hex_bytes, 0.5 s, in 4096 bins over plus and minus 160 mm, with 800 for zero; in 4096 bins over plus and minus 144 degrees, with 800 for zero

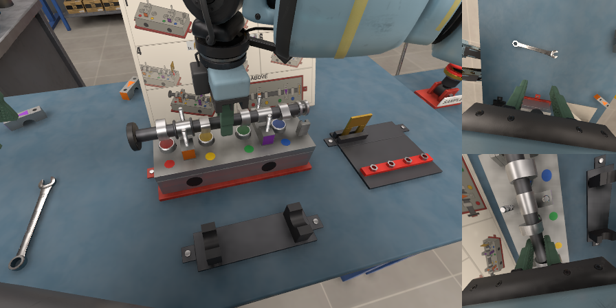R -11 274 291, 0 100 0, 23 0 -97, 22. L -294 193 199, -1 100 -1, -23 1 97, 46. Base. Head 8 51. Camera 1231, 0 78 63, 100 0 0

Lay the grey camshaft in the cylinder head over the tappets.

8028058C8800800800FFF8017FF80580080080095B800800800800800
